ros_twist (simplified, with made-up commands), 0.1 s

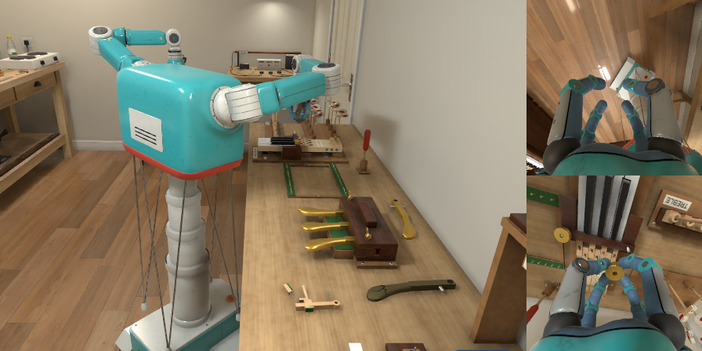R 515 -98 1003, -1 0 -100, 97 25 -1, 19, tips 0 -16 123, 17 0 123, 0 17 123, -16 0 123. L 301 444 1069, 1 0 -100, 96 -27 1, 36, tips 0 25 123, 25 0 123, 0 -24 123, -25 0 123. Base. Camera -738 -1110 1460, 66 63 -41, 70 -71 2

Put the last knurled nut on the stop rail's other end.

right_twist: {linear: {x: 0.030, y: 0.060, z: -0.104}, angular: {x: -0.01, y: 0.00, z: 0.41}}
right_gripper: {position: 0.005}
right_thumb: {thumb_x: 0.000, thumb_y: 0.000, thumb_z: 0.000}
right_index: {index_x: 0.000, index_y: 0.000, index_z: 0.000}
right_middle: {middle_x: 0.000, middle_y: 0.000, middle_z: 0.000}
right_ring: {ring_x: 0.000, ring_y: 0.000, ring_z: 0.000}
left_twist: {linear: {x: 0.000, y: 0.000, z: 0.000}, angular: {x: 0.00, y: 0.00, z: 0.00}}
left_gripper: {position: 0.036}
left_thumb: {thumb_x: 0.000, thumb_y: 0.000, thumb_z: 0.000}
left_index: {index_x: 0.000, index_y: 0.000, index_z: 0.000}
left_middle: {middle_x: 0.000, middle_y: 0.000, middle_z: 0.000}
left_ring: {ring_x: 0.000, ring_y: 0.000, ring_z: 0.000}
cmd_vel: {linear: {x: 0.000, y: 0.000}, angular: {z: 0.00}}
